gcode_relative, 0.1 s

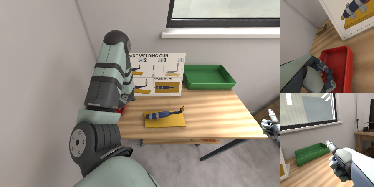R 597 -63 1071, 9 85 -51, 100 -6 7, 0, tips 55 80 67, 19 34 50, 5 31 48, -10 29 45. L 247 495 860, 1 1 -100, 1 -100 -1, 1, tips 14 -29 91, 16 -46 92, 5 -38 53, -9 -36 47. Base. Head 52 49. Camera 103 62 1488, 41 52 -75, 78 -62 0

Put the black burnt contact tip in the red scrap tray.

T2 G91 G1 X0.0 Y-0.1 Z-2.0 A0.0 B0.0 C0.0 S0.0
